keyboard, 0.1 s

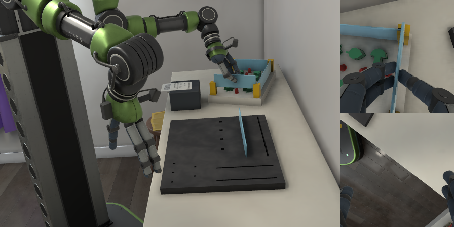R -129 442 756, 0 100 0, 63 0 -78, 126, tips 0 -75 146, 12 74 147, -12 74 147. L 176 556 1437, 48 88 -6, -33 12 -94, 0, tips 0 8 144, 12 -7 146, -12 -7 146. Base. Camera 656, -4 42 90, 99 11 0

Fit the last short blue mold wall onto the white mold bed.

L> f7
